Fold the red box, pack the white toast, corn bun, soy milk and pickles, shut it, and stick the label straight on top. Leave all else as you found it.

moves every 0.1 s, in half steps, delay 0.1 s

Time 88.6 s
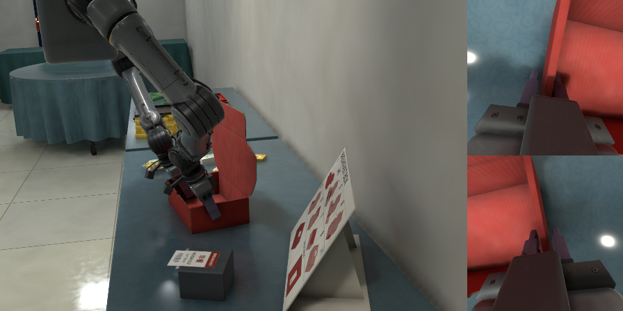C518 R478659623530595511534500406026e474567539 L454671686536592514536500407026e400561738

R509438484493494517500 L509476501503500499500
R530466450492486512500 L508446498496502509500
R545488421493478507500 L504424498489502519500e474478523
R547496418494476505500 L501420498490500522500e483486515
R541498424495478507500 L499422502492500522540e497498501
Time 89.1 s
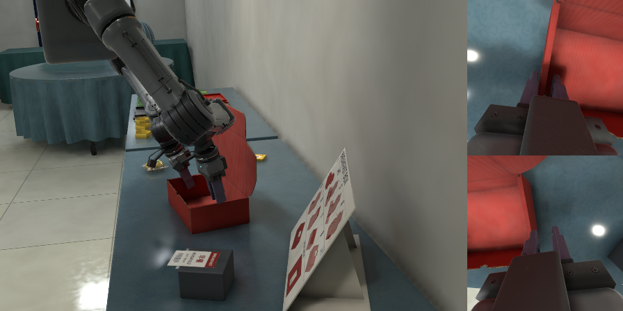C518 R485649611517598508546499411026e474563528 L455658685529595510535500406026e396558742

R537496418495476507500 L489438534495506518540
R532492408493472507500 L482458572498514513540
R513488404493472507500 L474472594500518510540
R491486401494472508500 L473480598500520510540
R474484397494472508500 L473490596499522509540
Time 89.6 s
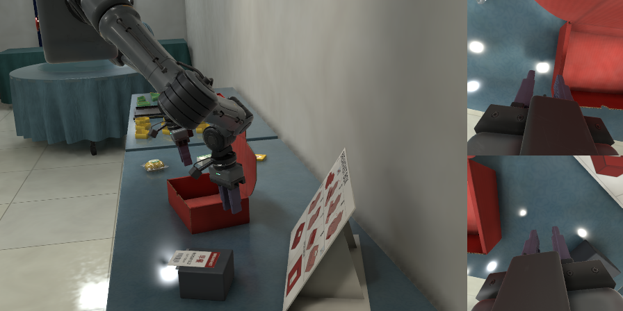C518 R492647589510599506565498424026e474552514 L452644698518598506526501403044e392549749

R470482399495472507500 L475496597499520509535
R466482401495472507500 L478502602499520509500
R465482403493472507500 L484506601500520507500
R478486434494482505500 L492514599500520507500
R491496474 L500520599499520509500
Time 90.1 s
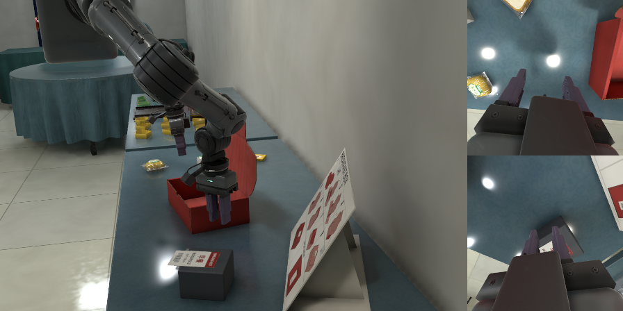C518 R483641559501600501584500446026e466534494 L446644728510600502504501400082e383534757

R499500497 L506522601500520507500
R500500500500500500500 L507522599500520507500
L506524597500520507500e530506499
L509522596502520508500
L507514568501514506500
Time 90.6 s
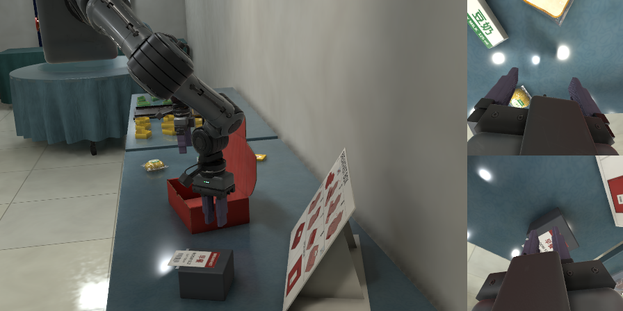C518 R482641558501600501584500446026e465534494 L447650753503600500486500401094e386534757

L499506526
L498504503
hold
R502500501
B502500493
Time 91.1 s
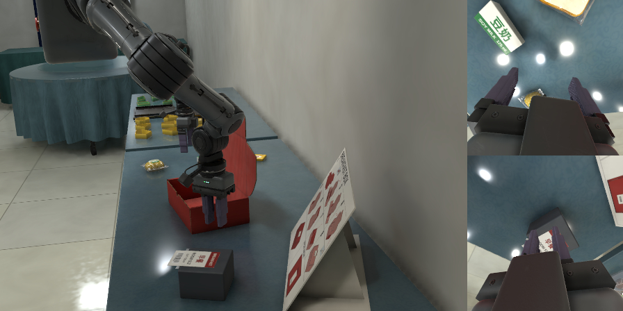C518 R482641558501600501584500446026e465534494 L448652762501600500480500402094e390536756

B508499477
B514498460
B518497449
B519498447
B517499454
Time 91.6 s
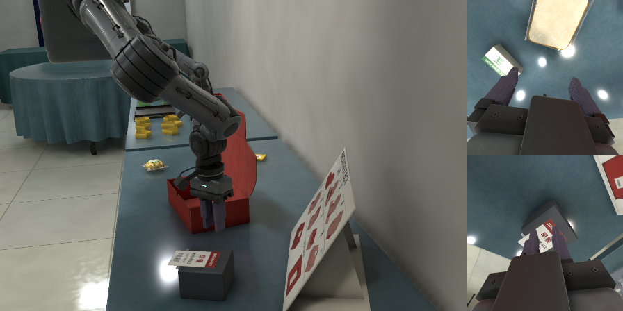C518 R481641548501600501577500436026e454534486 L473652755501600500468500405094e418536756

B512499468
B505499486
L496500499
hold
hold
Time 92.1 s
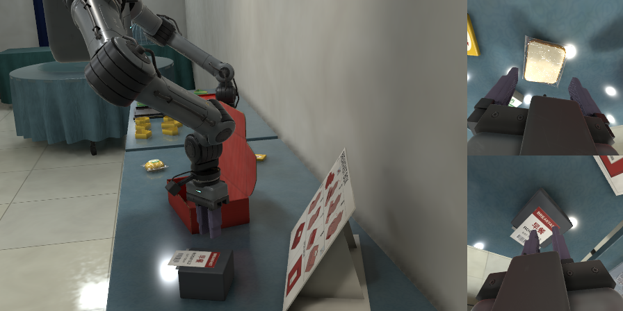C518 R479641542501600501571500430026e449534483 L488652749501600500460500408094e430536755

hold
hold
hold
hold
L500534500
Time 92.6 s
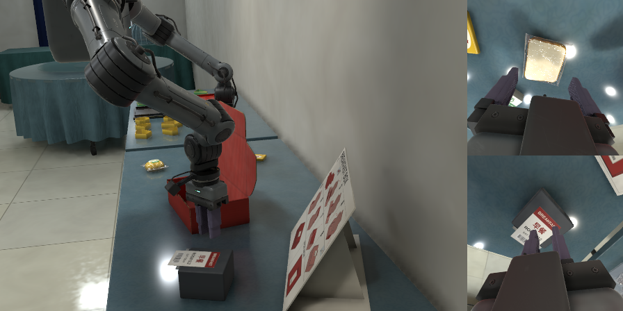C518 R479641542501600501572500430026e449534483 L487652749501600500461500408094e429536756

L499566502
L497572501
L499560502
L501548503502500501500
L500540500
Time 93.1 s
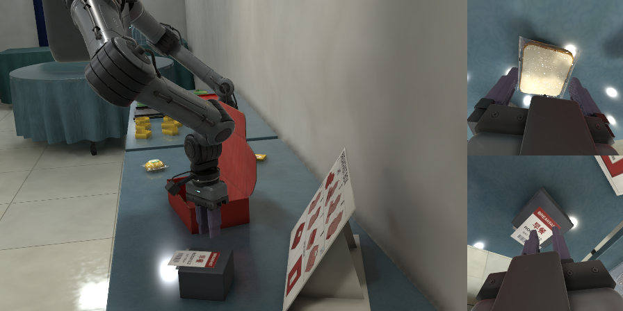C518 R479641542501600501572500430026e449534483 L487668750500600500461500408094e435546748

L501534498
L498532499
L498522499
hold
L498506499500500500490
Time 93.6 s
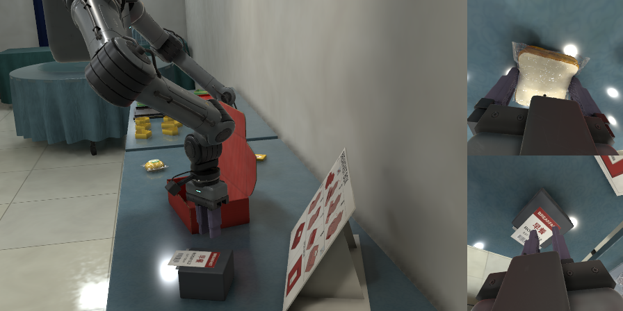C518 R479641542501600501572500430026e449534483 L488674750500600500460500408094e437550745

L498506499500500500490
L498504499500500500490
hold
L498504499500500500490
L498506496500500500490
L498504496500500500490
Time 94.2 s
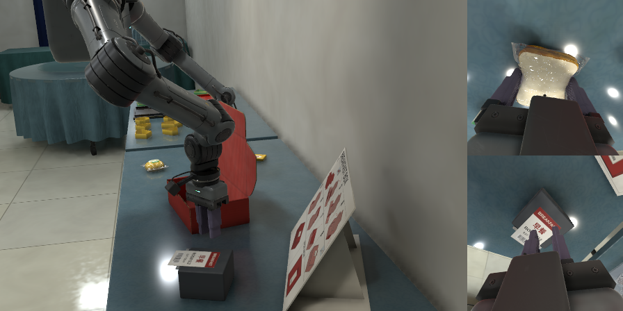C518 R479641542501600501572500430026e449534483 L487674750500600500460500408083e437550745

L499504497500500500490
L498504499500500500490
L498504499499500502490
L498504499499500502490
L499502497500500500490
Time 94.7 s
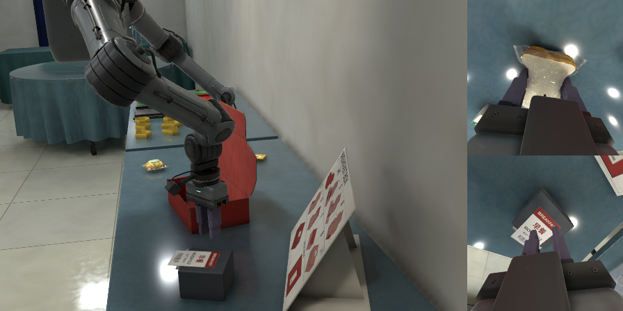C518 R479641542501600501572500430026e449534483 L488675750500600500460500408058e437550745

L498502496500500500490
L497502498500500500494
hold
hold
hold
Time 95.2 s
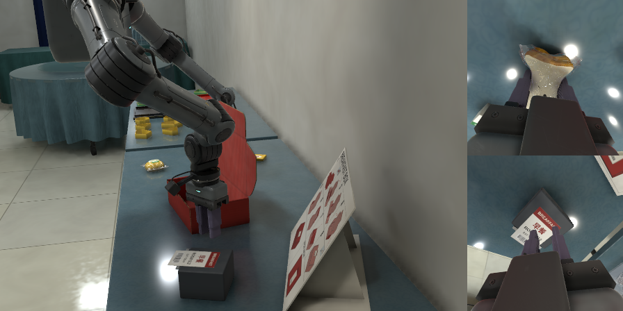C518 R479641542501600501572500430026e449534483 L487675750500600500460501408048e437550745

hold
L500498500
L500478500
L500452500
L502426501
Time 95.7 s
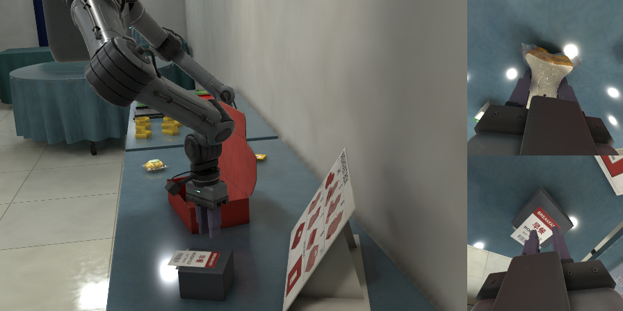C518 R479641542501600501572500430026e449534483 L487671749500600500460500408048e436549746

L502412501
L500442500
L498482499
hold
hold
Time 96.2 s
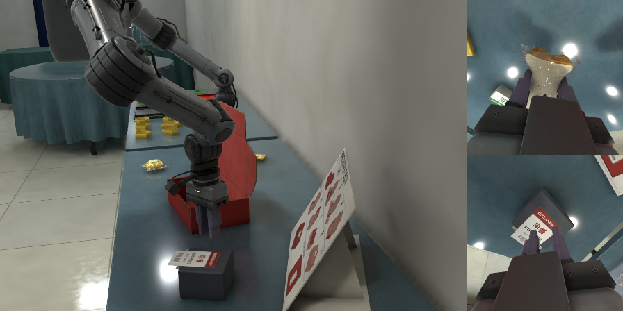C518 R479641542501600501572500430026e449534483 L487657749500600500460500408048e430540753

hold
hold
hold
hold
hold
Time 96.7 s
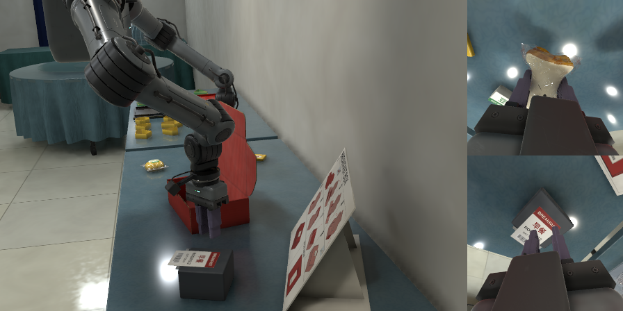C518 R479641542501600501572500430026e449534483 L487657749500600500460500408048e431540753

hold
hold
hold
hold
hold
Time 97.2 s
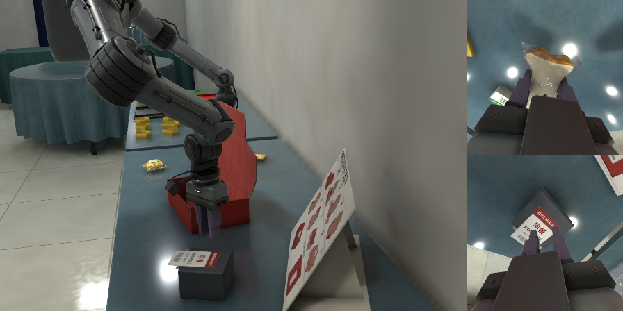C518 R479641542501600501572500430026e449534483 L487657749500600500460500408048e431540753

hold
hold
L473466486500510500500
L444436469500522500500
L422440461500524500500
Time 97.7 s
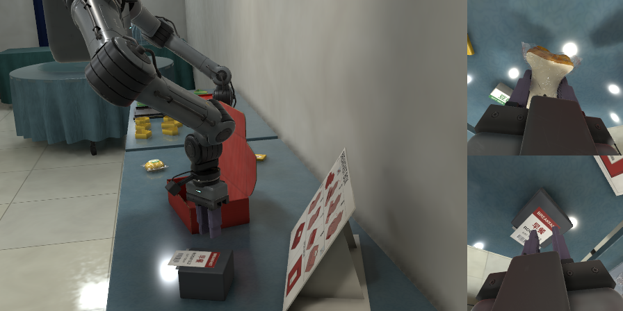C518 R479641542501600501572500430026e449534483 L481650746500600501453501412048e425534757

L415460454499522502500
L410478448499522502500
L408490446498520499500
L407494448498520499500
L412494444499520502500
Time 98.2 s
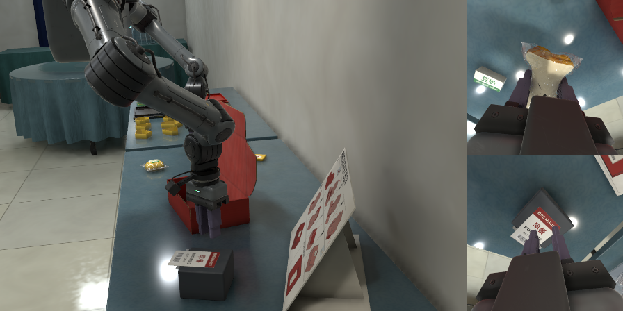C518 R479641542501600501572500430026e449534483 L456644732501600500436501423048e412522763

L432494429499520502500
L456496412500522500500
L486498400500522500500e524540490
L514500395500518500500e541560482
L532500398500516500500e553572473
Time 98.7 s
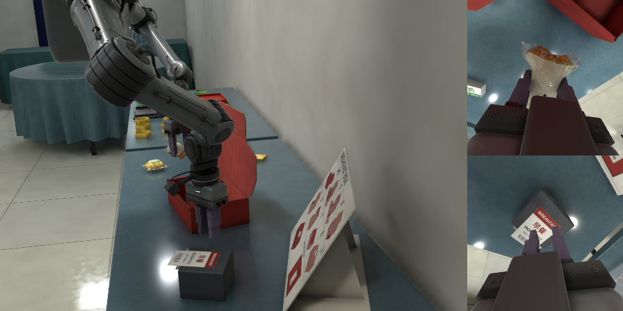C518 R479641542501600501572500430026e449534483 L447643708500600500422500437048e414528761

L535502400499516502500
L541504402499516502500
L547504404500514500500
L549504405500512500500
L546504405500512500500
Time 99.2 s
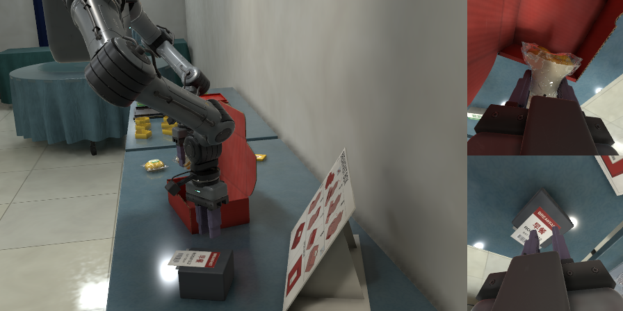C518 R479641542501600501572500430026e449534483 L459644681500600500414500449048e432549747

L546504405500512500500
L547504404500512500500e588536418
L547504404500512500500e604512416
L550502406500512500500e608492414
L548502406500512500500e602482408
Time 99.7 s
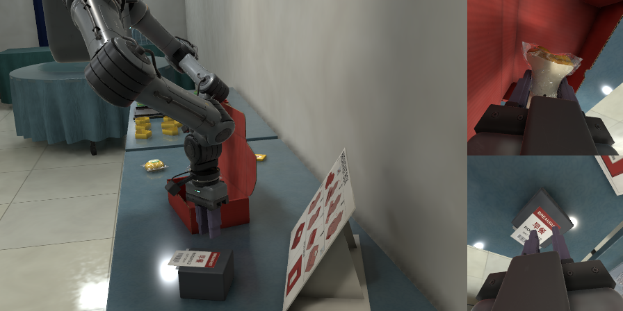C518 R479641542501600501572500430026e449534483 L472645654500600499409500459048e457557724

L543502413500512500500e584482410
L525502447e544490443
L507500483500502500500e512498482
hold
hold
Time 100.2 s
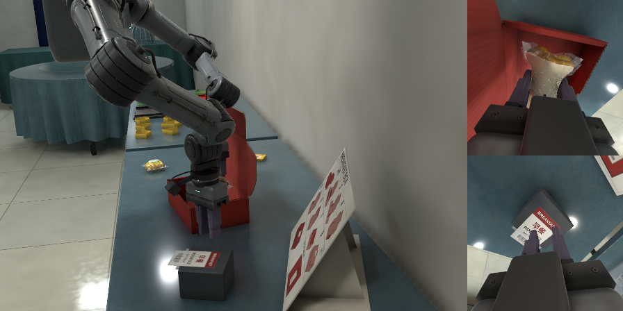C518 R479641543501600501572500430026e449534483 L477646642500600500406500465048e469555712

hold
hold
hold
L500500500
hold
hold
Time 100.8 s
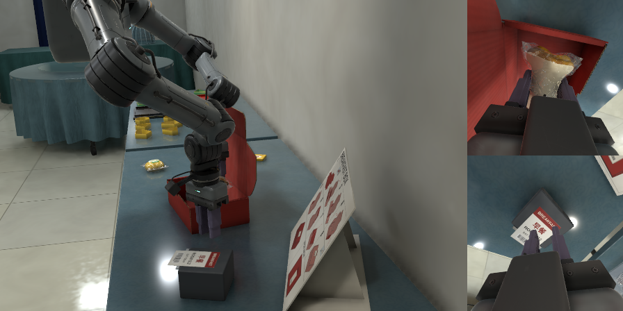C518 R479641542501600501572500430026e449534483 L478646642500600500406500465048e469555712

hold
hold
hold
hold
hold
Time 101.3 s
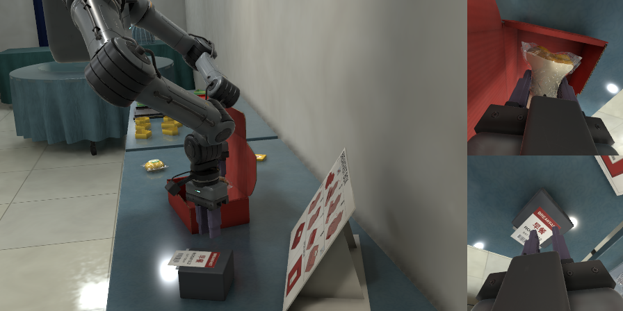C518 R479641542501600501572500430026e449534483 L478646642500600500406500465048e469555712

hold
hold
hold
hold
hold
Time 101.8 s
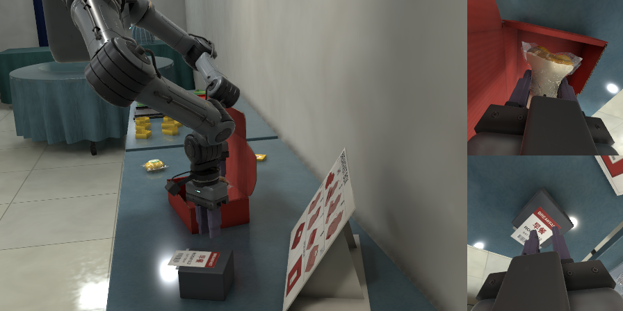C518 R479641542501600501572500430026e449534483 L478646642500600500406500465048e469555712

hold
hold
hold
hold
hold
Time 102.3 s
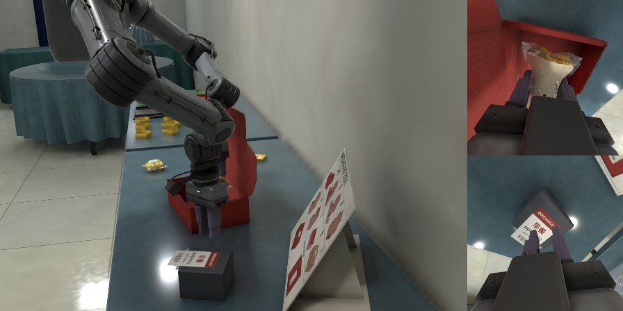C518 R479641542501600501572500430026e449534483 L478646642500600500406500465048e469555712

hold
hold
hold
hold
hold
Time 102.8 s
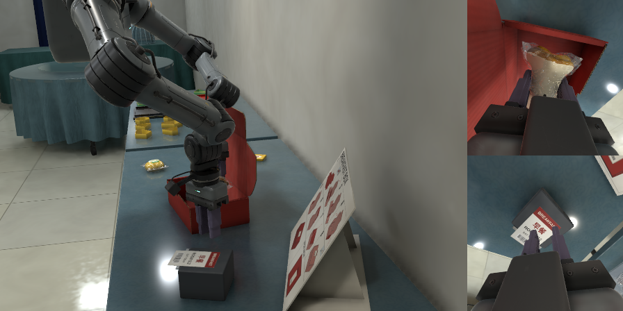C518 R479641542501600501572500430026e449534483 L478646642500600500406500465048e469555712

hold
hold
hold
hold
hold
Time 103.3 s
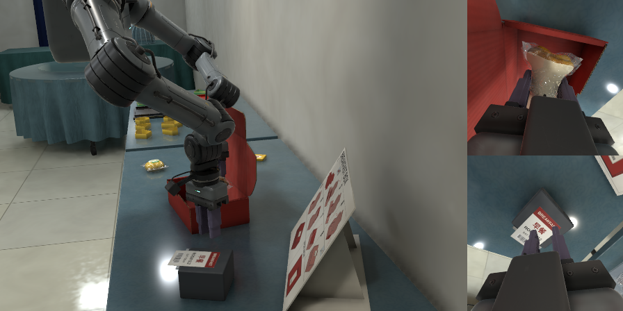C518 R479641542501600501572500430026e449534483 L478646642500600500406500465048e469555712

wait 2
L500536500
L500572500500502500500
L497584501
L497580501500502500500
L500564500
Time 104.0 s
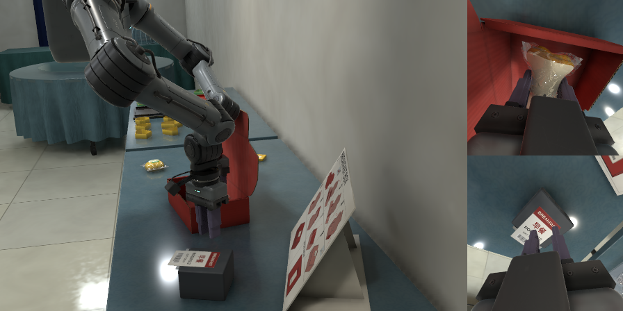C518 R479641542501600501572500430026e449534483 L477663642500600500406500466048e465561708

L500548500
L502536501
L500528500498500499540
L500514500500500500540
L500504500500500500540
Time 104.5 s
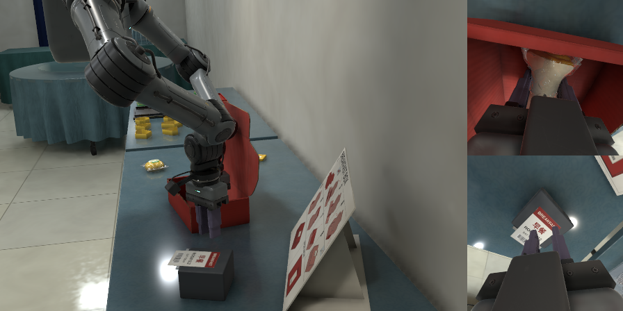C518 R479641542501600501572500430026e449534483 L477672642500600500406500466048e463564705

L502500501500500500540
L499500502500500500526
L500500500
L500500500
hold
hold
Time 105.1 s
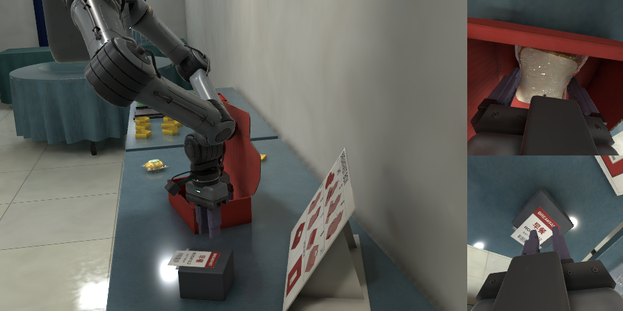C518 R479641542501600501572500430026e449534483 L477672642500600500406500466088e463564706

hold
L500498500
L500482500e508490506
L500462500
L502444501
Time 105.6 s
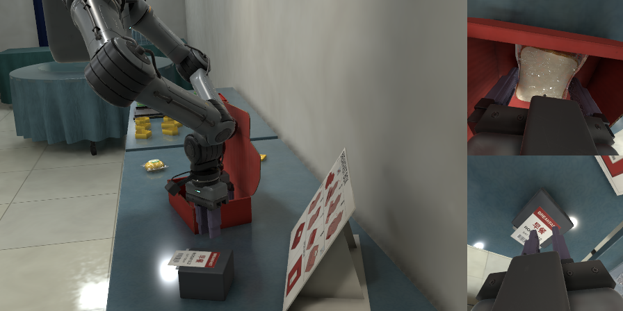C518 R479641542501600501572500430026e449534483 L477669642500600500406500466094e464562707

L500432500
L500422500
L498422506500502500500
L480448540500512500500e498470545
L460478579502522501500e478468575
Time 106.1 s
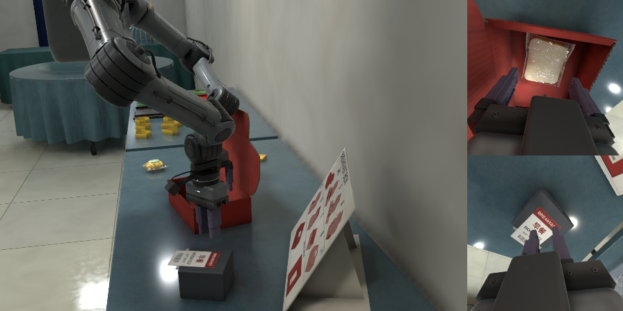C518 R479641542501600501572500430026e449534483 L477650643501600499405500468094e466555715

L447490597502526501500e460470589
L449490596500526500500e452466591
L450490594500526500500
L451490595500526500500
L449492596499528502500
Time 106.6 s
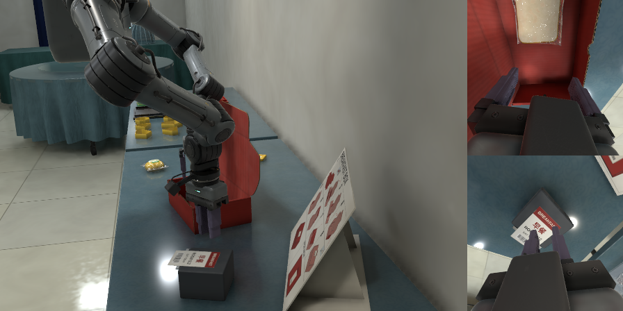C518 R479641542501600501572500430026e449534483 L465647667500600500401500489094e455547735

L449492596500528500500
L450490594500526500500
L450492594500526500500
L451496595500528500500
L450500597500530500500
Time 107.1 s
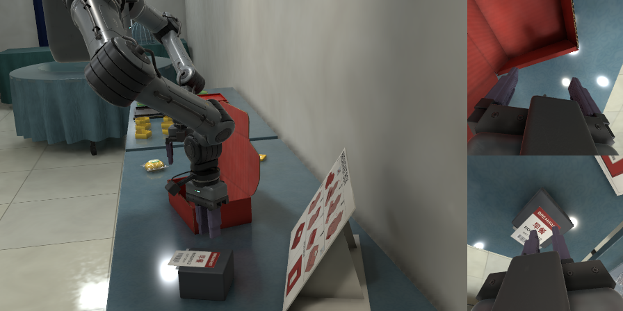C518 R479641542501600501572500430026e449534483 L449644696500600500402500518094e428530758

L451506595500532500500
L450510594500534500500
L451512595500536500500
L450512594500534500500
L451512595500534500500
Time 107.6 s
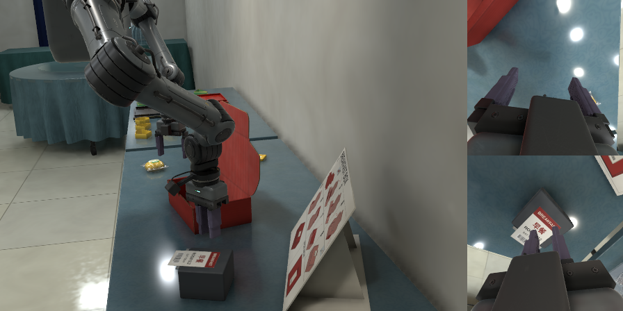C518 R479641542501600501572500430026e449534483 L436646723500600500412500548094e409516764

L451512595500534500500
L450510594500534500500
L450510594500534500500
L451512595500534500500
L451512595500534500500
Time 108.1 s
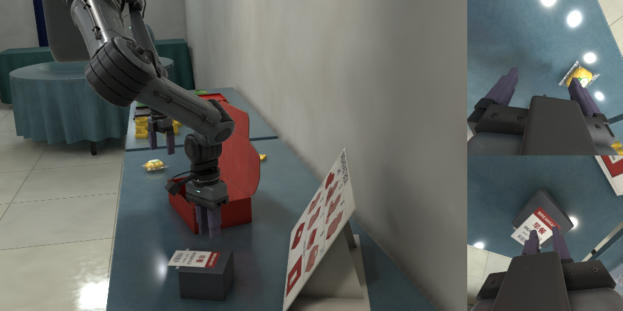C518 R479641542501600501572500430026e449534483 L422649749500600500432500573094e401508764

L450512594500534500500
L454510587501532498500
L472506554501520498500
hold
hold
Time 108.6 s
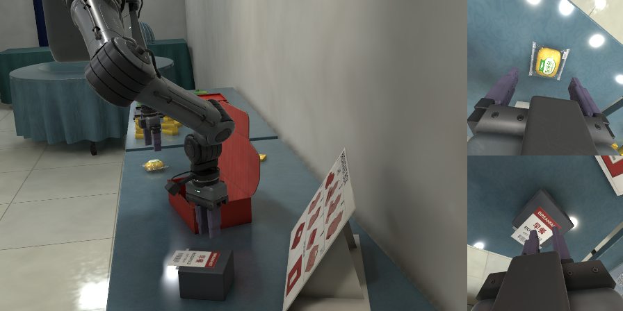C518 R479641542501600501572500430026e449534483 L412652770500600500453500588094e400507764

hold
L498538503500502500500
L495574504500504500500
L498570496
L498550499
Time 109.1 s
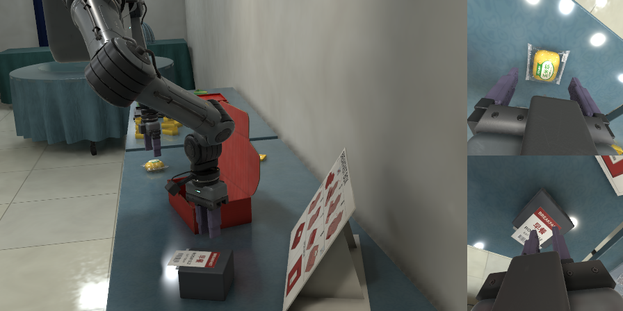C518 R479641542501600501572500430026e449534483 L411662770500600500455500589094e406518763

L498540503
L500538500
L501538498
L500536500
L500522500
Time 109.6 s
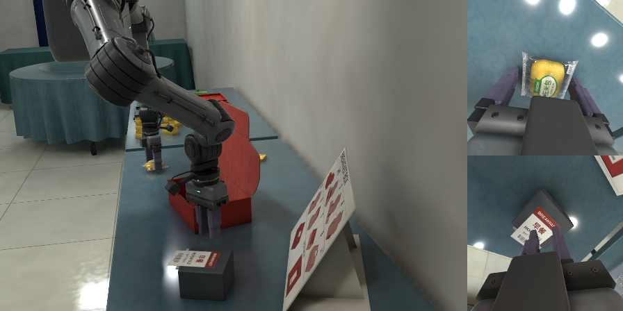C518 R479641542501600501572500430026e449534483 L411673770500600500454500589094e410529761

hold
L501500503
L501500503500500500460
L500500500500500500460
L500500500500500500460
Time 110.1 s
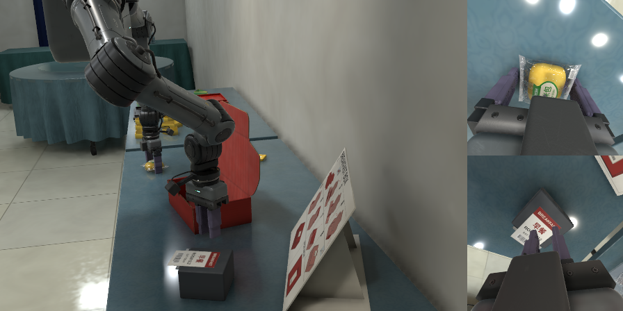C518 R479641542501600501572500430026e449534483 L411675770500600500454500589094e411530760

hold
L500500500500500500470
hold
hold
hold
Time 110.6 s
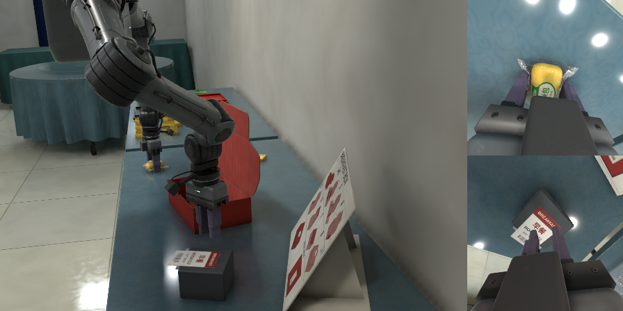C518 R479641542501600501572500430026e449534483 L411675770500600500454500589055e411530760

L500500500500500500493
hold
hold
hold
L500496500
L500476500
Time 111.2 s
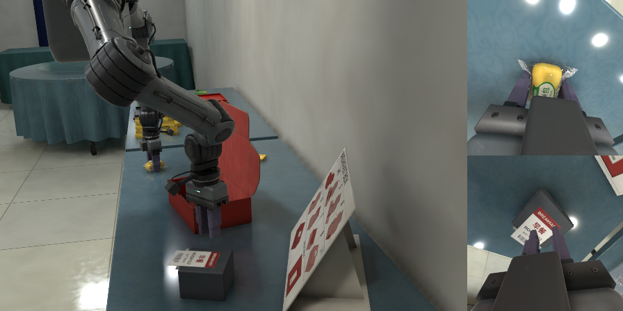C518 R479641542501600501572500430026e449534483 L411675770500600500455500589050e411530760

L502450501
L501424503
L500414500
L500444500
L499482497
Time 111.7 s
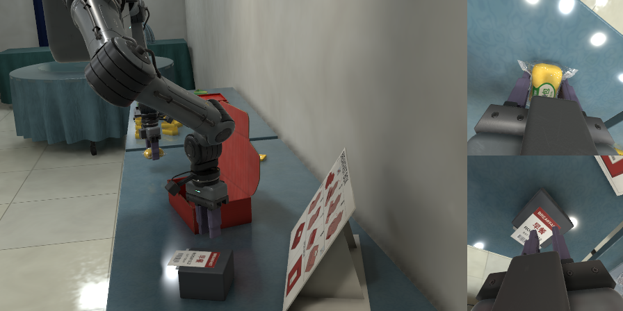C518 R479641542501600501572500430026e449534483 L411660770500600500454500589050e404515764

hold
hold
hold
hold
hold
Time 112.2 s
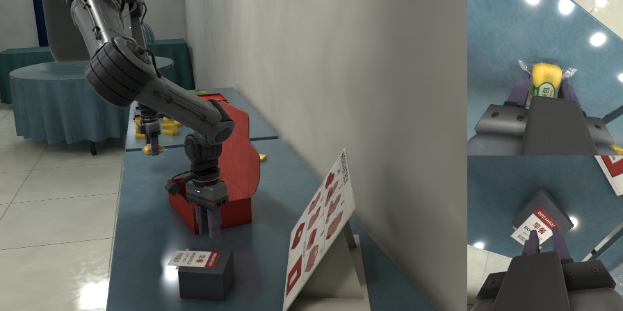C518 R479641542501600501572500430026e449534483 L411658770500600500454500589050e403513764

L512482482500486500500
L523464463500470500500
L527460453500464500500
L529466447500464500500
L535476439500466500500
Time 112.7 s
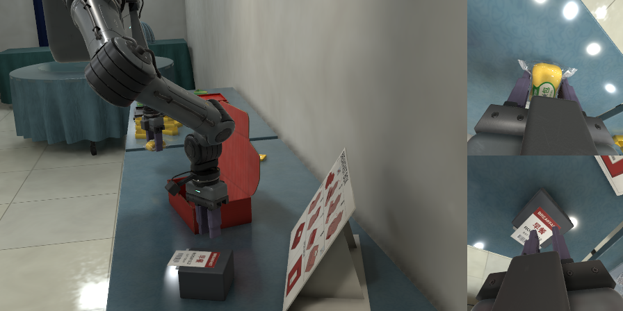C518 R479641542501600501572500430026e449534483 L416651761500600500436500577050e400508764

L539484432499466502500
L540490428499466502500
L542492425500466500500
L543494423500464500500
L543494423500464500500
